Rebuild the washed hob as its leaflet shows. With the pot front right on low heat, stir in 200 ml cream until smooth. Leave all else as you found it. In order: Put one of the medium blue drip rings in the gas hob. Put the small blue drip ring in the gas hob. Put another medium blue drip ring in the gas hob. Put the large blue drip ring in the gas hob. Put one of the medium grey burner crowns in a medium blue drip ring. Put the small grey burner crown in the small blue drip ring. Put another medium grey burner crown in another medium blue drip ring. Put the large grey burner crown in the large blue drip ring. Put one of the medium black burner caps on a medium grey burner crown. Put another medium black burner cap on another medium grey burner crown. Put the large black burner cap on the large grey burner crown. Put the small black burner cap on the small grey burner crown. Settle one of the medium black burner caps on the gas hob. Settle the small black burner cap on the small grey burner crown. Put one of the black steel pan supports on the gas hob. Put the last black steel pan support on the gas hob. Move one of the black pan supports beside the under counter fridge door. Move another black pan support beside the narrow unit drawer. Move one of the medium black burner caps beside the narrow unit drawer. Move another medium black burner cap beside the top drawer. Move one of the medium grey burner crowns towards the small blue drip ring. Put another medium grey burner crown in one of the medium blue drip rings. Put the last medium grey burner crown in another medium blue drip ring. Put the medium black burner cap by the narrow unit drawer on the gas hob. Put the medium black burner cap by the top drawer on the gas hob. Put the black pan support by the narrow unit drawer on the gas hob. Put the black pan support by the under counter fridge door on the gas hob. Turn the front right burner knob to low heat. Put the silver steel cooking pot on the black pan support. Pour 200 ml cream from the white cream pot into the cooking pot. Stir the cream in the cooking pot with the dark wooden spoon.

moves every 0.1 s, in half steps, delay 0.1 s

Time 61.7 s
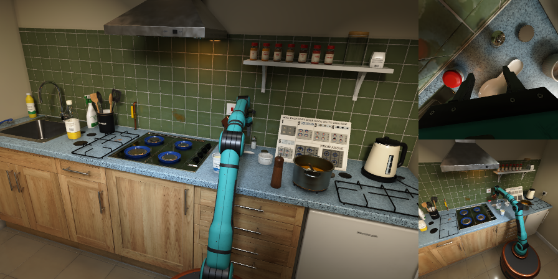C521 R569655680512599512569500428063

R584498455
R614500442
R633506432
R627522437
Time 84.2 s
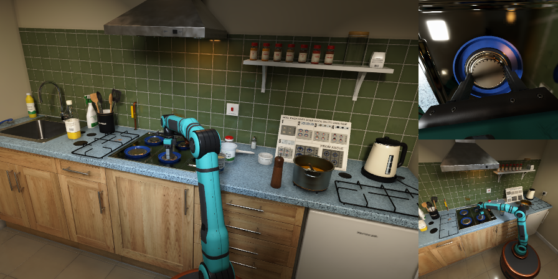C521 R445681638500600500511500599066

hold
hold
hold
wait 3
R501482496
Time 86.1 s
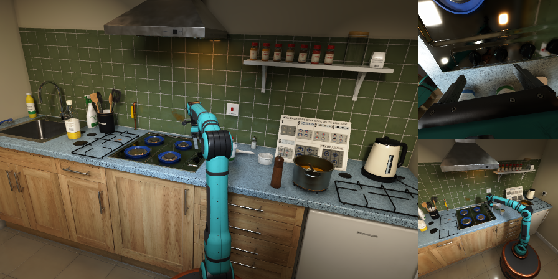C521 R496657631515599495524501597104

R682440472496514483500
R684446472496514483500
R684454472495514480500
R687464471495514480500
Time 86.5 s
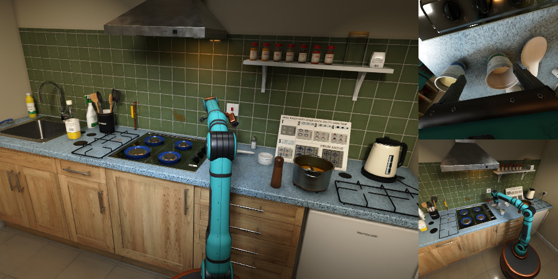C521 R525648628523597492531501595104

R689472471495514480500
R689482469494514482500
R689492469492514482500
R689504469492514482500
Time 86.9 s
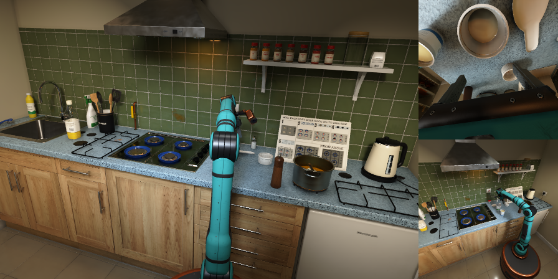C521 R554644623531594487539500592104

R689514471492512482500
R687522471492512483500
R687526471492512483500
R687528471492514483500
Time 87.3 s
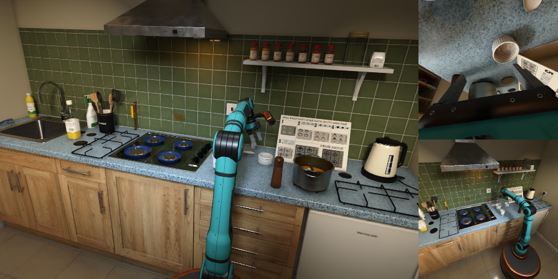C521 R584647619538590480545501589104

R687528471492514482500
R687530471492514482500
R687530471492514483500
R685530470492512483500
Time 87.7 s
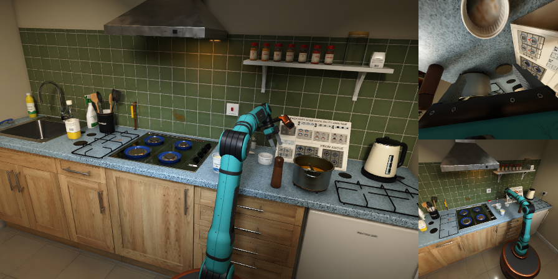C521 R614651615543586473552501585104

R680532473492512483500
R658544478491510485500
R628556483493508488500
R587560491
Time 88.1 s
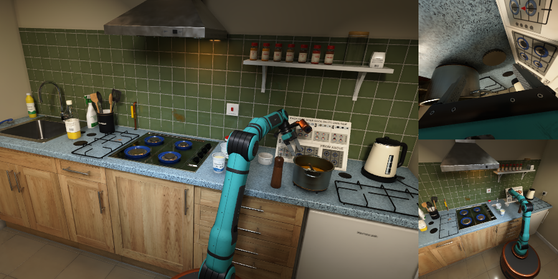C521 R641658611547581466558501582104

R551552494
R523534498
R508516500500500498500
R502506500
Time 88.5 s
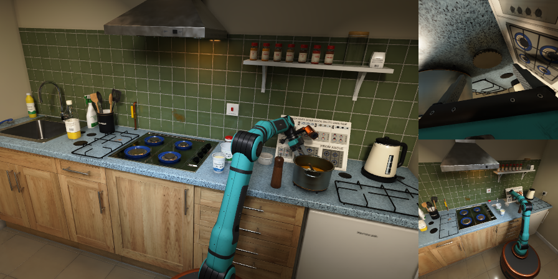C521 R650665610549580464559500581104

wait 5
R498498500
hold
hold
R503508495
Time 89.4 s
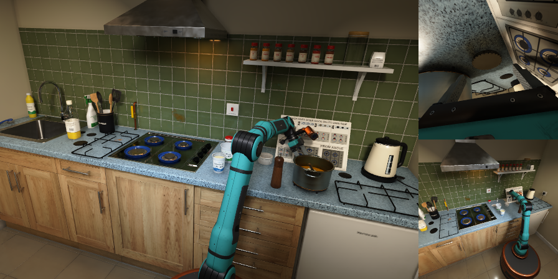C521 R650666610549579464559500581104

R509520488
R520538478
R528550472
R530552472
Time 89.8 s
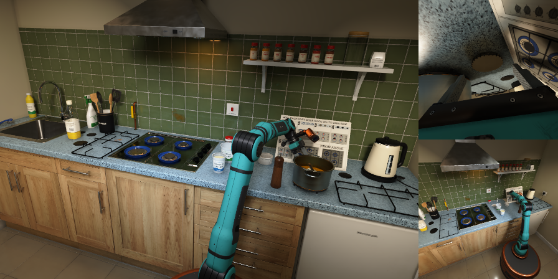C521 R652670608549579464559500581104

R529548474
R524540479
R519532482
R513520489
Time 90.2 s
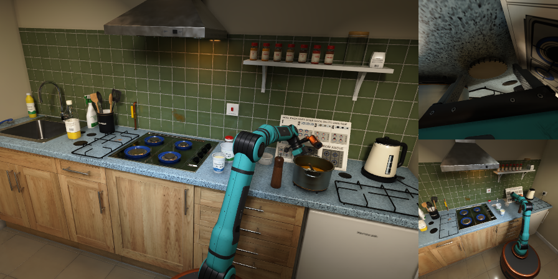C521 R657678605549579464559500581104

hold
hold
hold
R499498498500500498460
R499498498500500500460
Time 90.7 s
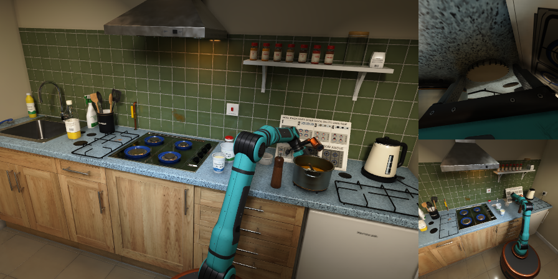C521 R658680604549579464559500581104

R499498498500500500460
R500498500500500500490
R500498500500500500490
R498498500500500500490
hold
R499498498
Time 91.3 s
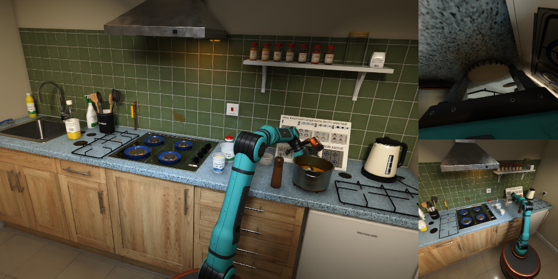C521 R658680604549579464559500581089

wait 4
R493484502
R485468509
R474440520
R462416530
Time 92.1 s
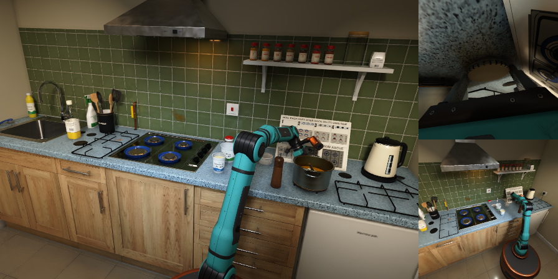C521 R657678605549579464559500581089

R449400537
R434396539500498500500
R408408539500488500500
R382424536500478500500
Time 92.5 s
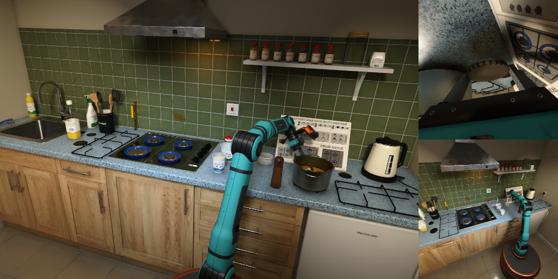C521 R649663611550579464558500581089

R353444533500468500500
R335458531500462500500
R325468530500458500500
R321472529502458500500
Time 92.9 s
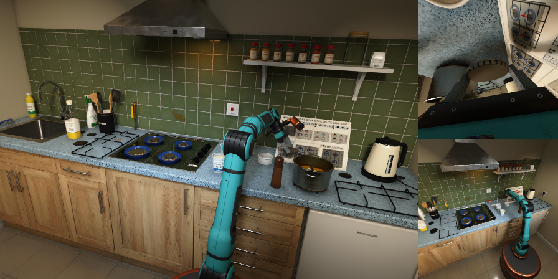C521 R626654616555579473544500590089

R321472531502458500500
R321472531501458502500
R321474531500458502500
R319472529500458502500
